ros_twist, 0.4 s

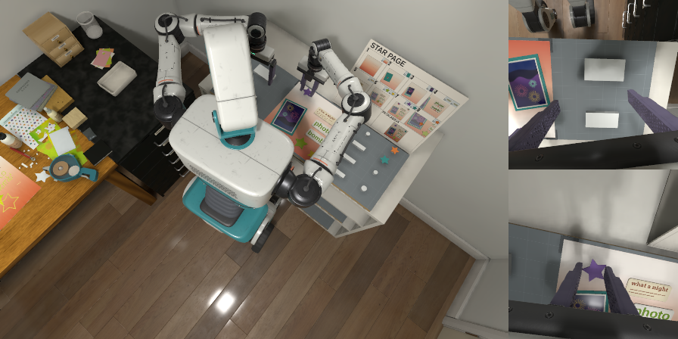R 557 -36 58, -1 -1 -100, -7 -100 1, 41. L 444 168 151, 0 0 -100, -4 100 0, 128. Base. Camera -201 -217 1152, 27 16 -95, 53 -85 1

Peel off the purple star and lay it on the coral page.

right_twist: {linear: {x: 0.002, y: 0.013, z: -0.052}, angular: {x: 0.01, y: 0.01, z: -0.04}}
right_gripper: {position: 0.036}
left_twist: {linear: {x: 0.000, y: 0.000, z: 0.000}, angular: {x: 0.00, y: 0.00, z: 0.00}}
left_gripper: {position: 0.128}
cmd_vel: {linear: {x: 0.000, y: 0.000}, angular: {z: 0.000}}
